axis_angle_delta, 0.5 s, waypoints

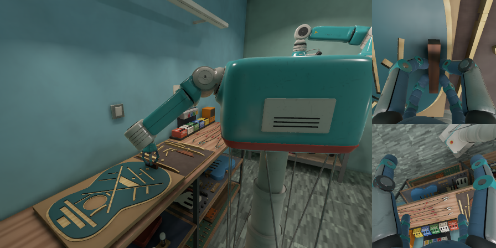R 371 -196 535, 0 0 -100, 0 100 0, 126, tips 0 -73 123, 72 0 123, 0 72 123, -72 0 123. L 193 590 67, -2 -2 -100, 94 35 -3, 23, tips 0 18 123, 18 0 123, 0 -19 123, -18 0 123. Base. Camera -662 253 556, 95 14 -28, 14 -99 -2

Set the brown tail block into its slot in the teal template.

left position: -0.1 -0.2 -0.1; rotation: 0.91 -0.41 -0.01 2.2; gripper: 2.2; thumb: 0.0 0.1 0.0; index: 0.1 0.0 0.0; middle: 0.0 0.0 0.0; ring: -0.1 0.0 0.0
base: 0.0 0.0 0.0
